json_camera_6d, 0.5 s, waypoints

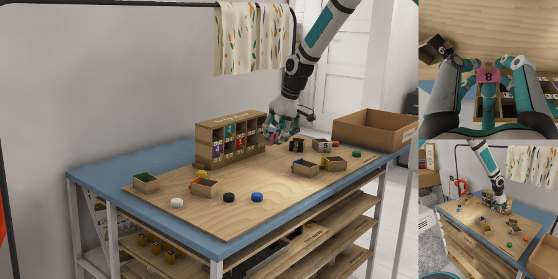R 223 -14 1410, -23 85 47, -97 -25 -2, 42, tips 0 -35 147, 33 -11 147, 21 23 148, 13 -17 93, -27 -12 147. Base. Camera 487, 1 -96 -30
{"arm": {"position": [0.223, -0.014, 1.410], "rotation": [-0.097, 0.458, -0.884, -0.968, -0.249, -0.023], "gripper": 0.042, "thumb": [0.000, -0.035, 0.147], "index": [0.033, -0.011, 0.147], "middle": [0.021, 0.023, 0.148], "ring": [0.013, -0.017, 0.093], "little": [-0.027, -0.012, 0.147]}, "base": [0.000, 0.000, 0.000]}

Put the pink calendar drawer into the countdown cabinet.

{"arm": {"position": [0.202, -0.015, 1.427], "rotation": [-0.159, 0.483, -0.861, -0.954, -0.301, 0.007], "gripper": 0.027, "thumb": [0.000, -0.035, 0.146], "index": [0.034, -0.011, 0.147], "middle": [0.006, 0.012, 0.141], "ring": [0.013, -0.017, 0.093], "little": [-0.014, -0.002, 0.140]}, "base": [0.000, 0.000, 0.000]}
